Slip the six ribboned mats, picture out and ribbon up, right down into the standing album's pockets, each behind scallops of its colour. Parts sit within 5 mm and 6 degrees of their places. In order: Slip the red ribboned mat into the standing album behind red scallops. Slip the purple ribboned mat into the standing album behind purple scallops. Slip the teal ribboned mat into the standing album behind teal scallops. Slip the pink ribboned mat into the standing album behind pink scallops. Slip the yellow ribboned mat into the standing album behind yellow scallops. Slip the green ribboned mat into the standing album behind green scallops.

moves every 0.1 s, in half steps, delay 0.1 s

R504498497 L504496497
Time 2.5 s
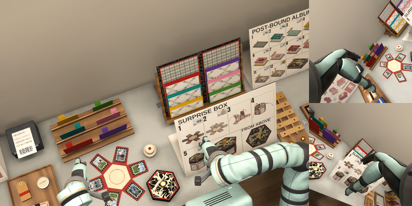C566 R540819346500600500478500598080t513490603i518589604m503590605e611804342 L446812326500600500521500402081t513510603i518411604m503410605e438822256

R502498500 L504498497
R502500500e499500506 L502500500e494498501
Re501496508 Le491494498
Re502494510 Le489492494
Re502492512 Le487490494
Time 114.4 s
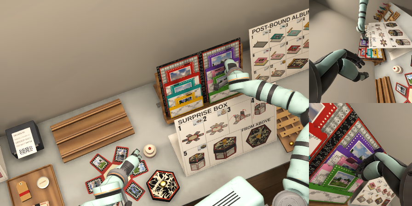C566 R571868452503598520495480598000t512534604i517542602m504550605e630812377 L479829346491590543437529427022t512478604i520444606m505444605e421819259

R502496498
hold
hold
R502500498500500502500
R504502497499500504500
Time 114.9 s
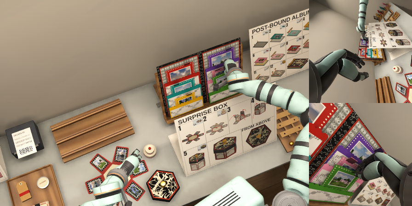C566 R571868452503598520496480598000t512534604i517542602m504550605e630812377 L479829346491590543437529427022t512478604i520444606m505444605e421819259

R509506496497500507500
R514512497496502509500
R515522495491504508500
R517528493489506506500
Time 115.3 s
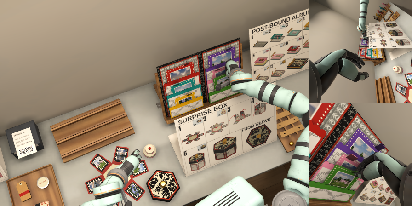C566 R573871452498598517498483598000t512534604i517542602m504550605e632813377 L479829346491590543437529428022t512478604i520444606m505444605e421819259

R515528493491504504500
R509526492494502501500
R506520491496500499500
R504510491
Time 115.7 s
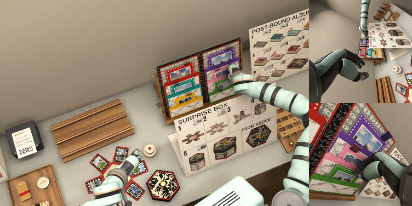C566 R575878450497599511500489599000t512534604i517543602m504550605e633815377 L479829346491590543437529427022t512478604i520444606m505444605e421819259

R503504493498500500500t500501500
Rt501500500m500498500
hold
Ri500496498m500499500
Rt500495500i500502501
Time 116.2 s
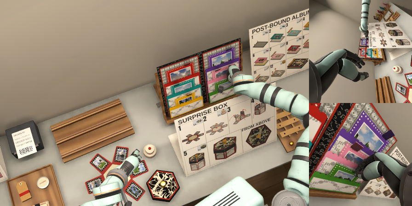C566 R575878450497599510500490599000t512534604i517543603m504549606e633815377 L479829346491590543437529428022t512478604i520444606m505444605e421819259

Rt501496500
Rt501496500
Rt499494500m500500499
Rt499494500i500498500m500499500
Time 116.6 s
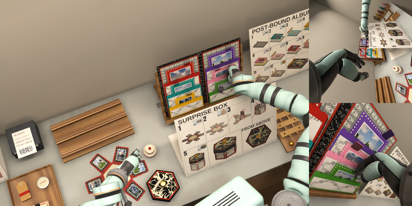C566 R575879450497599510500490599006t513530604i517546604m504551606e633816377 L479829346491590543437529428022t512478604i520444606m505444605e421819259

Rt498493501m500499500
Rt499495500
Ri499497499
hold
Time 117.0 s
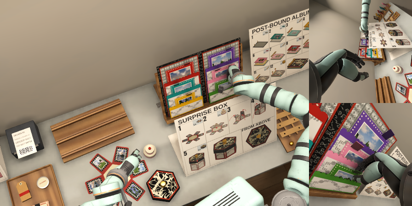C566 R575879450497599510500490599013t512522604i518545604m504551606e633816377 L479829346491590543437529428022t512478604i520444606m505444605e421819259

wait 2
R502494500i500499499m500499500
R500488500i501500500m500501500
R500480500t500499500i500501500
R500474500t500498500i500503501m500502500
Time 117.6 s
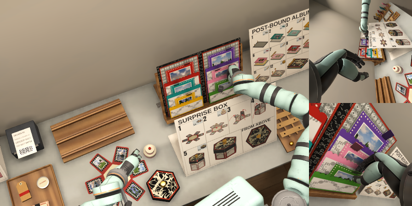C566 R575878450497599510500490600014t511521604i517545604m504551606e633815377 L479829346491590543437529427022t512478604i520444606m505444605e421819259

R501466496t501496500i500511501m500507500e496482499
R503456493t501498500i502511501m501507499
R500444490t501501500
R497438484i502504500
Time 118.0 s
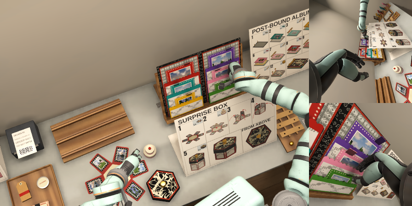C566 R575871450497599510500490600024t512519604i517554605m504556606e633811376 L479829346491590543437529428022t512478604i520444606m505444605e421819259

R493434475m501500500
R485430466i501501500
R482430459
R480432457
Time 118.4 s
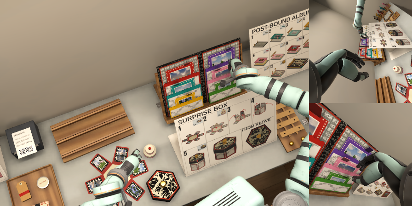C566 R573855444497599510500490599024t512521604i520557605m505558605e636804372 L479829346491590543437529428022t512478604i520444606m505444605e421819259

R480438461
R483448467
R489462474
R493472483
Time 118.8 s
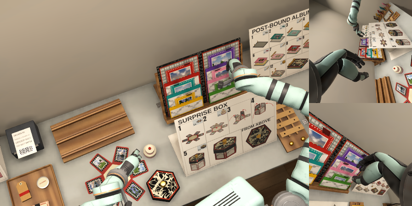C566 R569844437497599510500490599024t512521604i520558605m505558605e636800371 L479829346491590543437529428022t512478604i520444606m505444605e421819259

R496484491
hold
hold
hold
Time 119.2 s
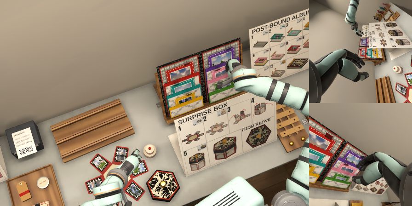C566 R568841434497599510500490600024t512521604i520558605m505558605e636798370 L479829346491590543437529428022t512478604i520444606m505444605e421819259

hold
hold
hold
hold
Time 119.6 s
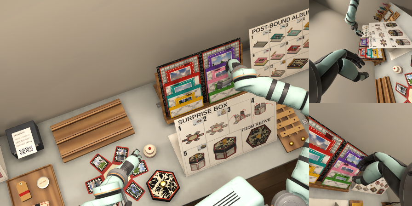C566 R568841434497599510500490600024t512521604i520558605m505558605e636798370 L479829346491590543437529428022t512478604i520444606m505444605e421819259

hold
hold
hold
hold
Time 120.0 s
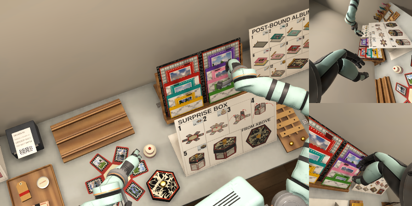C566 R568841434497599510500490600024t512521604i520558605m505558605e636798370 L479829346491590543437529428022t512478604i520444606m505444605e421819259

done
